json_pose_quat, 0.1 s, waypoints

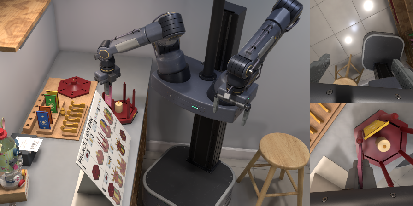R 377 -298 171, 0 0 -100, -97 23 0, 4. L 344 285 310, 0 0 -100, 0 -100 0, 110. Base. Camera 1508 696 1292, -66 -43 -62, -58 82 5
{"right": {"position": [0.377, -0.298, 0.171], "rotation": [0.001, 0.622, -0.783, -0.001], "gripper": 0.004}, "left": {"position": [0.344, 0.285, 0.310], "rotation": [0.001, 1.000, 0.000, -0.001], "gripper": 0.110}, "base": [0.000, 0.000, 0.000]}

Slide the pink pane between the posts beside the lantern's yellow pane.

{"right": {"position": [0.376, -0.298, 0.115], "rotation": [0.001, 0.622, -0.783, 0.000], "gripper": 0.000}, "left": {"position": [0.343, 0.284, 0.310]}}
